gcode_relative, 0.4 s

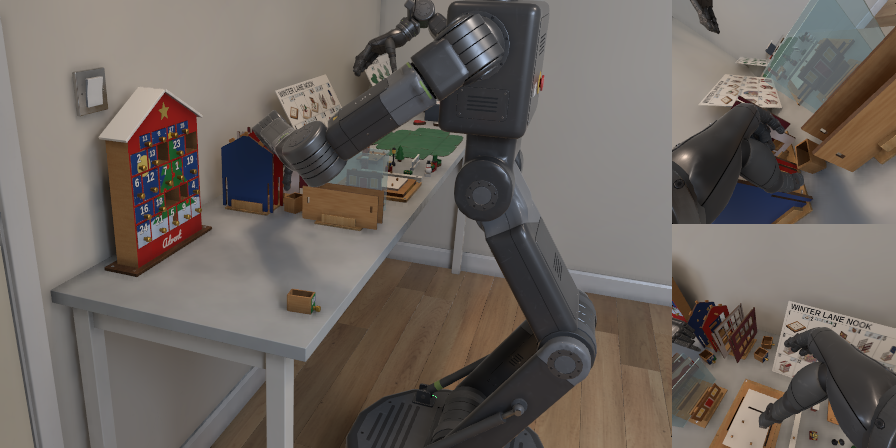R 383 -461 337, 0 50 -87, 100 0 0, 96, tips 15 -12 123, 21 106 124, 4 106 125, -13 107 122, -28 104 102. L 472 -91 101, 20 -30 -93, 13 95 -27, 44, tips 15 -6 125, 15 -87 126, 6 -43 74, -10 -41 66, -21 -39 60. Base. Camera -179 1388 587, 32 -88 -35, -94 -35 3

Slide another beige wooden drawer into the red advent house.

T1 G91 G1 X0.0 Y0.2 Z0.1
T2 G91 G1 X3.6 Y-17.4 Z-32.2 A-0.3 B-0.4 C-0.3 S43.6
